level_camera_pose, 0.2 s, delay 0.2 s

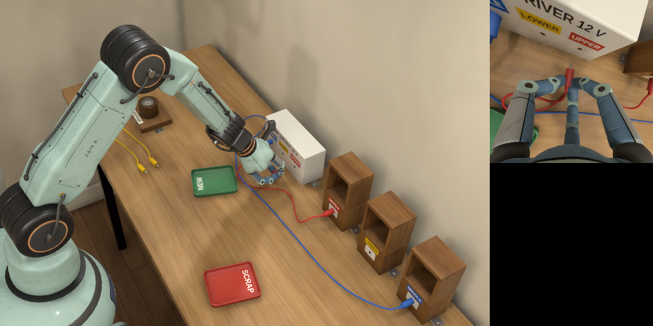R 75 1109 1072, 50 84 20, 34 2 -94, 5, tips 0 -18 145, 6 4 146, -3 5 142. Base. Camera 1155, 0 71 71, 100 1 0
R519777518550584520534502406005t500500500i500500500m500500500 B500500500

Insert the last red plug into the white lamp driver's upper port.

R520778517551584518530502405020t500524487i471483473m522485481
